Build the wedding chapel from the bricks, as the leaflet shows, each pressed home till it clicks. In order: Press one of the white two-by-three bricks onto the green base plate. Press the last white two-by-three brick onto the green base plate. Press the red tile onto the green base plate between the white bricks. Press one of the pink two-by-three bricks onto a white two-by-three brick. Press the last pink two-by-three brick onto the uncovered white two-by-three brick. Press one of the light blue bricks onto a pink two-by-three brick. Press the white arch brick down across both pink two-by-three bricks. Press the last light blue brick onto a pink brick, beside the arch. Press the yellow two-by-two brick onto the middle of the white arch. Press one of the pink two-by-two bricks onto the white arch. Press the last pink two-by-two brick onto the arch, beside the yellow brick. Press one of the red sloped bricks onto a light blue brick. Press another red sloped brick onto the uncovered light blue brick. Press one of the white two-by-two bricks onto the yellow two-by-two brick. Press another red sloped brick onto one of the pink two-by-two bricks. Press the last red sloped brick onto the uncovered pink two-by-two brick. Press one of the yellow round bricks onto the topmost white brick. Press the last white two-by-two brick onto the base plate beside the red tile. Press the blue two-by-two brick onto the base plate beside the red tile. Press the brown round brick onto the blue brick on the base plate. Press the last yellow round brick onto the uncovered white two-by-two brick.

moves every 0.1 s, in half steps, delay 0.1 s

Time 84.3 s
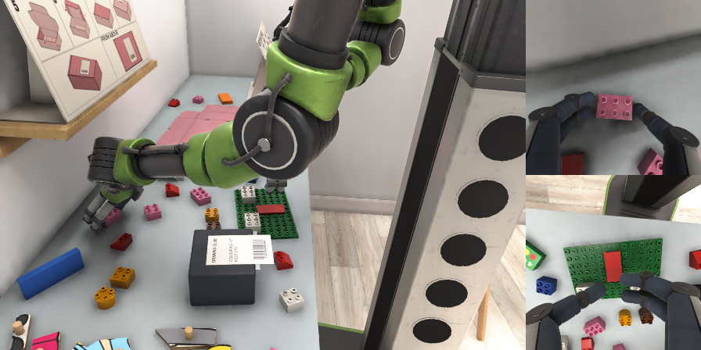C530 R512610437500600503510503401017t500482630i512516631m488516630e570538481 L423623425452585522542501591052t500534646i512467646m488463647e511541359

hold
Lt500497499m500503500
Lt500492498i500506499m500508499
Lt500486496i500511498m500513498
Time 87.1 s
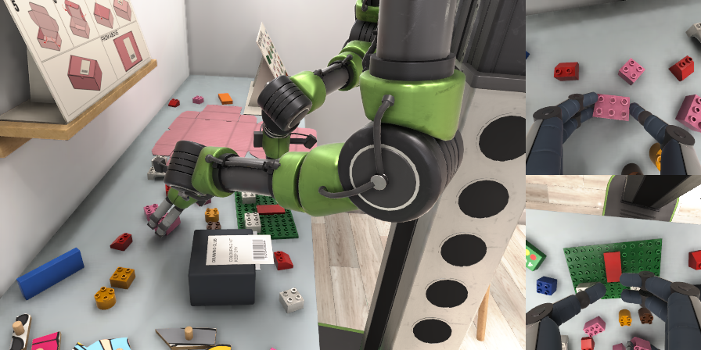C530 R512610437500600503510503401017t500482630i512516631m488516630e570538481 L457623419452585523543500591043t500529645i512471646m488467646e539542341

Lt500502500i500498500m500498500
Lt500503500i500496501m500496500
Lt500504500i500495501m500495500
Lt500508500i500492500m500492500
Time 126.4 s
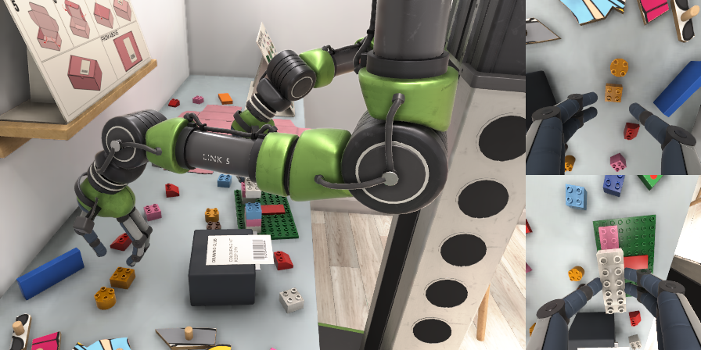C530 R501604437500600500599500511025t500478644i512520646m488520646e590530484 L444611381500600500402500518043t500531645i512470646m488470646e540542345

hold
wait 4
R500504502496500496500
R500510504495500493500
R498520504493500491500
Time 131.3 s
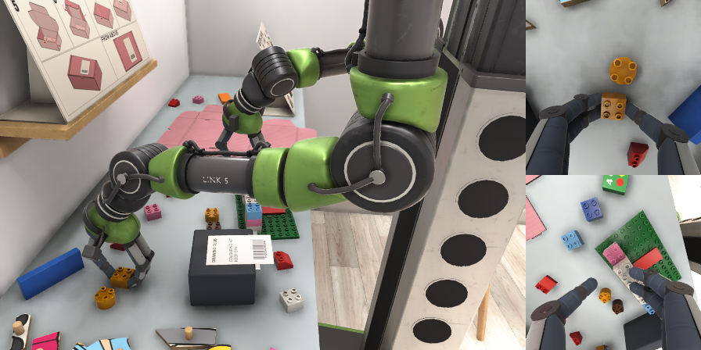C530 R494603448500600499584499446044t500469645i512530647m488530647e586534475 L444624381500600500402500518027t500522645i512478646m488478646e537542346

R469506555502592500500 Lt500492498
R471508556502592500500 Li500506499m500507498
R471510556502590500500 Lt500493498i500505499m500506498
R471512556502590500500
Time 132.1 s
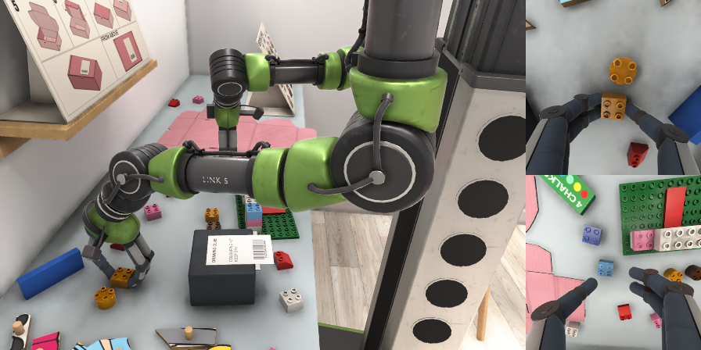C530 R484607466499600500502500400044t500469645i512530647m488530647e570541461 L444624381500600500402500518027t500522645i512477646m488478646e537542346

R492514519500532500500
R497518508
R500518502
R502516500
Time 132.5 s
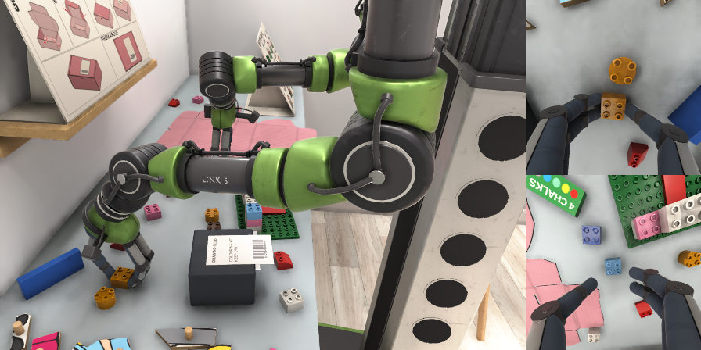C530 R483609468500600500488500401044t500469645i512530647m488530647e566542460 L444624381500600500402500518027t500522645i512477646m488478646e537542346

R500510500
R502508500
hold
hold
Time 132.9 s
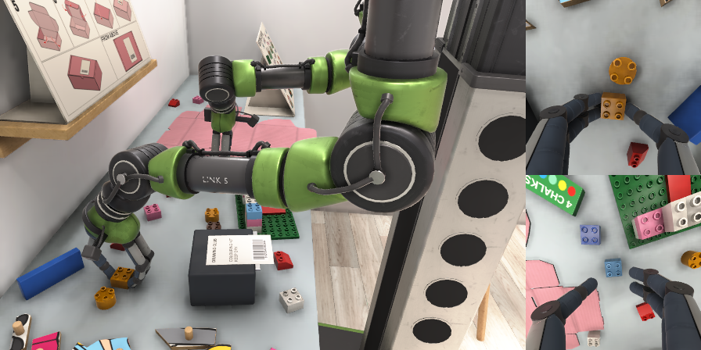C530 R483611468500600500488500401044t500469645i512530647m488530647e566542460 L444624381500600500402500518027t500522645i512477646m488478646e537542346

hold
R502516498 L502486498
R502534498 L502472498
R502550498 L502450498
R502554500 L502438500
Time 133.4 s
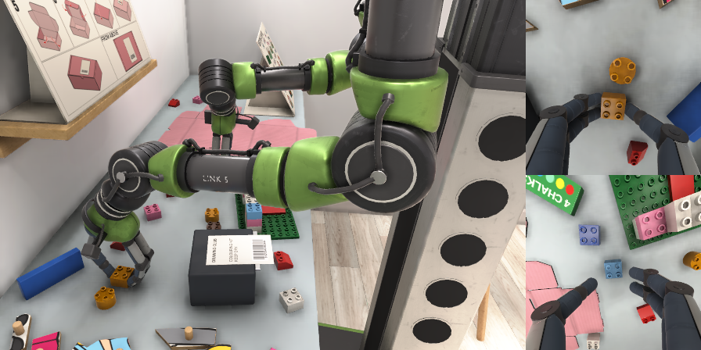C530 R483614468500600500488500401044t500469645i512530647m488530647e565542460 L444622381500600500402500518027t500522645i512477646m488478646e538542346

R502552500 L502438500
R502546500 L502446500
R502532500500500500500 L502464500
hold
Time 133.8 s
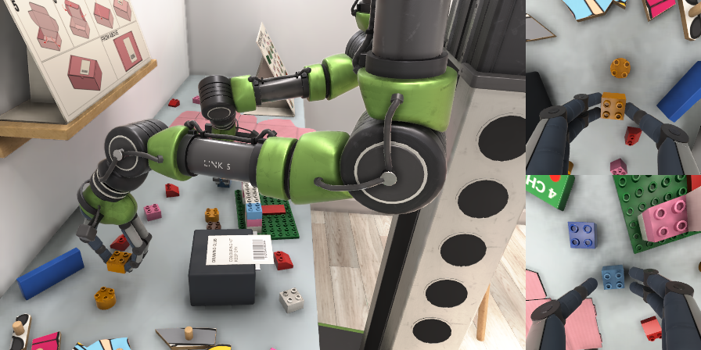C530 R483622468500600500488500401044t500469645i512530647m488530647e563542460 L444612381500600500402500518027t500522645i512477646m488478646e540542345

hold
Rt500504500i500496500m500496500
Rt500505500i500495500m500495500
Rt500505500i500495500m500495500
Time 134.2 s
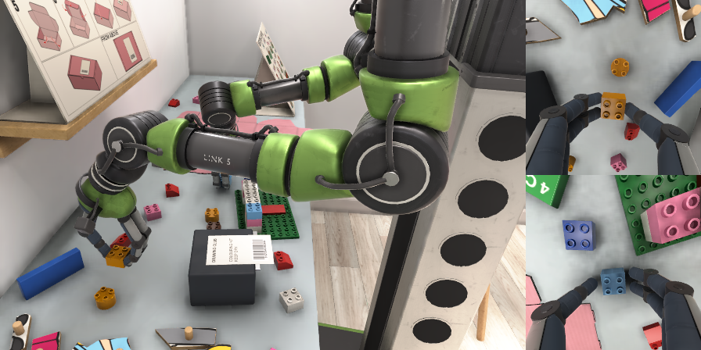C530 R483624468500600500488500401041t500471645i512528647m488528647e563542460 L444611381500600500402500518027t500522645i512477646m488478646e540542345

Rt500505500i500495500m500495500 Lt500495499i500506498m500506498
Rt500503500i500498500m500498500
Rt500510497i500492498m500492498
Rt500502500i500499500m500499500
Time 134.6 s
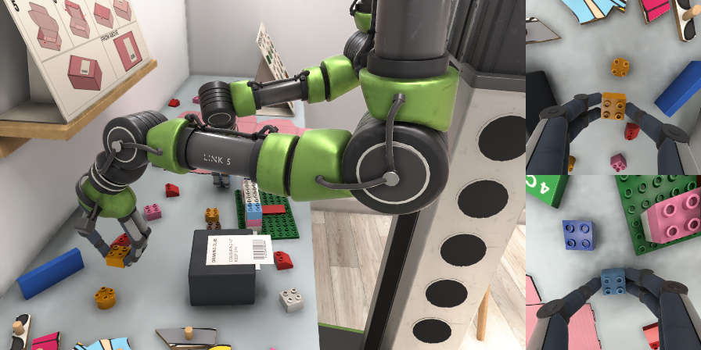C530 R483624468500600500488500401031t500476645i512524647m488524647e563542460 L444611381500600500402500518028t500523645i512478646m488478646e540542345

Rt500506499i500495499m500495499
Rt500509497i500492498m500492498
Rt500510497
hold
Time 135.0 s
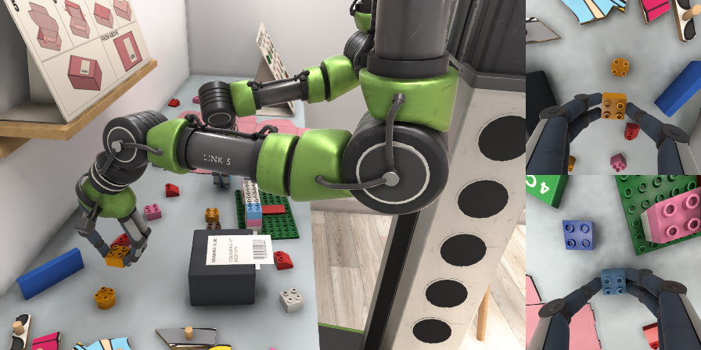C530 R483624468500600500488500401027t500478645i512522646m488522646e563542460 L444611381500600500402500518028t500523645i512478646m488478646e540542345

Rt500507498i500493498
Rt500506498m500493498
Ri500494499m500494499
Rt500505499
R502488498 L510492503500502500500
R502468498 L525480508500506500500
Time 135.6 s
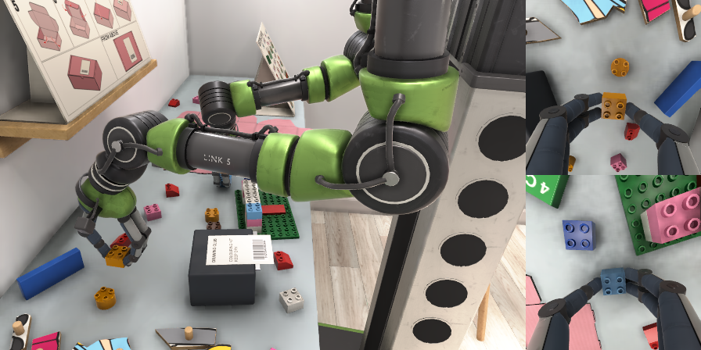C530 R483624468500600500488500401028t500477645i512522647m488522647e563542460 L444611381500600500402500518028t500523645i512478646m488478646e540542345

R501442488500494500500i500496499m500496499 L549462516500510500500
R503416468500482500500t500505499 L574444525500514500500
R504410436500460500500t500504499i500497499m500497499 L584438527500516500500
R505422398500438500500t500503499i500498499 L578442525500514500500
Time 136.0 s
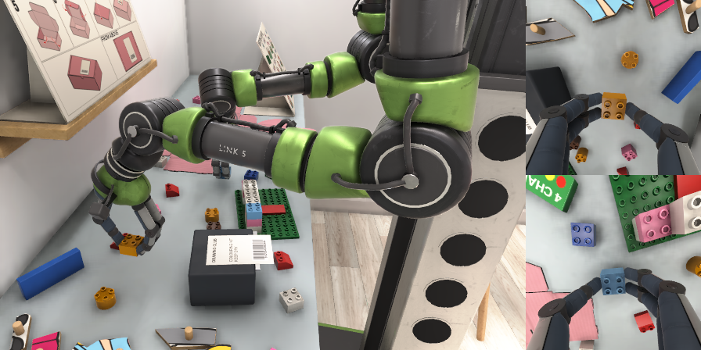C530 R483613464500600500496500400028t500477645i512522647m488522647e566542461 L453604384500600500403500525028t500523645i512478646m488478646e547541340

R505440370500422500500m500498499 L559458519500512500500
R505454354500412500500 L533476511
R503458352500410500500t500504499i500497499m500497499
R503462356498412498500t500506499i500495499m500495499 L504496500
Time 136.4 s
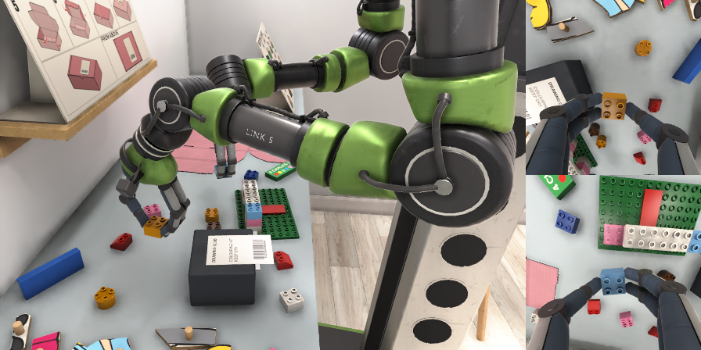C530 R484604443500600501540501408028t500477645i512522646m488522646e566541467 L461598387500600500404500530028t500523645i512478646m488478646e551539336

R503466374498422498500t500507498
R503472398498438500500m500494499
R504480430498458500500m500495499
R502488460498476500500t500505499
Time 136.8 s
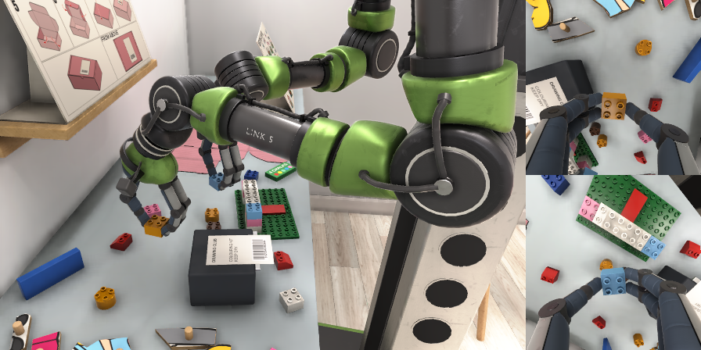C530 R484599425500600501571501429028t500478645i512522647m488522647e562542468 L461598387500600500405500530028t500523645i512478646m488478646e551539336

Rt500504499
Ri500496499m500496499
R502500498t500504499
hold
Rt500503499i500497499
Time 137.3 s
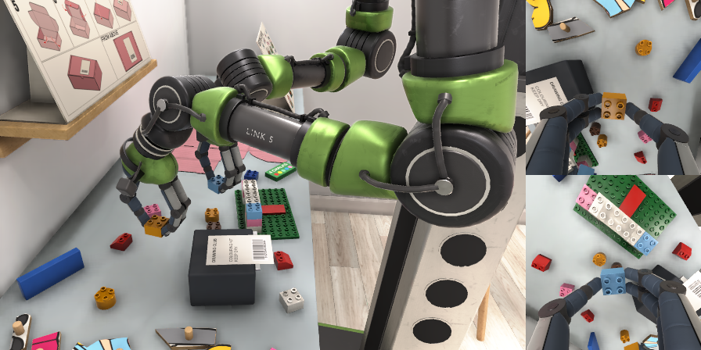C530 R484598423500600500574500433028t500477645i512522647m488522647e561542468 L461598387500600500405500530028t500523645i512478646m488478646e551539336

Rm500497499 B499494505
B498485514
Rt500504499 B496473525
Rt500505499i500496499m500496499 B495462534
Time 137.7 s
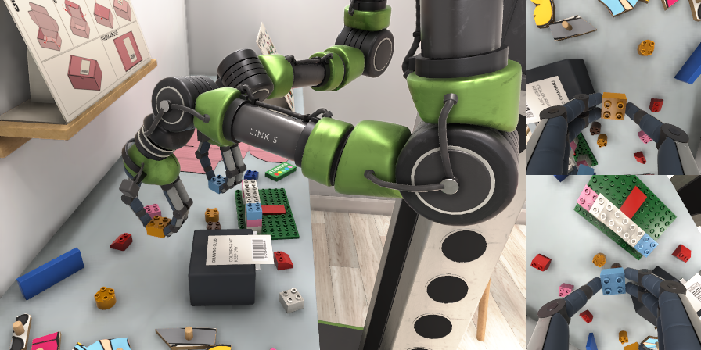C530 R485598424500600501577500436028t500477645i512522646m488522647e560542474 L463599387500600501403500526028t500523645i512478646m488478646e555539341

Rt500506499 B494453542
Rm500495499 B494445549
B494439554
Rt500505499m500496499 B494435558
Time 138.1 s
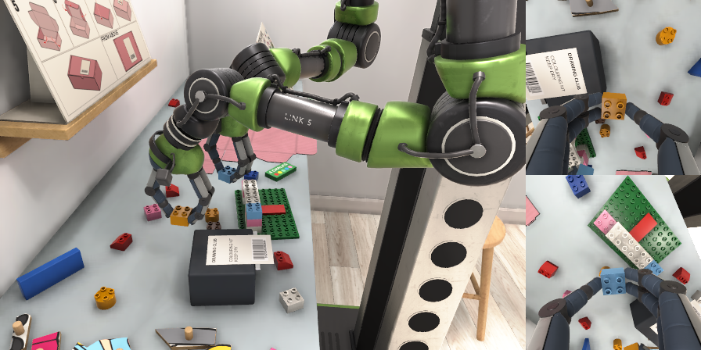C530 R489598436500600500585500447028t500477645i512522646m488522647e557542495 L473598397500600500401500512028t500523645i512478646m488478646e570539363

Rt500504499 B493433561
Rt500503499i500497499m500497499 B493433561
B493434559
Rt500502499i500498499m500498499 B494438556
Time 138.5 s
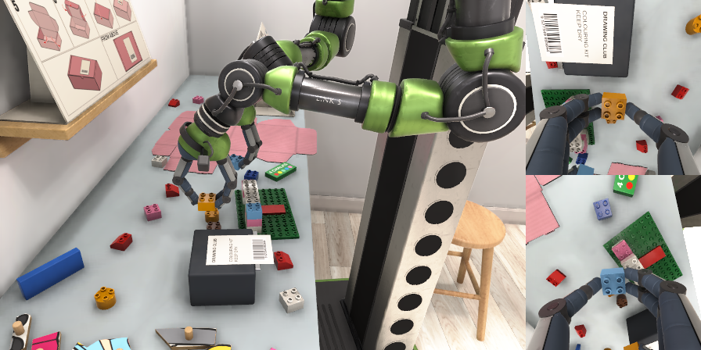C530 R491598451500600500593500463028t500477646i512522646m488522647e548542520 L482598409500600500400500495028t500523645i512478646m488478646e584539393

Rt500503499 B494443552
Rt500504499i500497500m500497499 B495451545
Rt500506498i500495499m500495499 B495460537
Rt500508498i500494499m500494499 B496470528
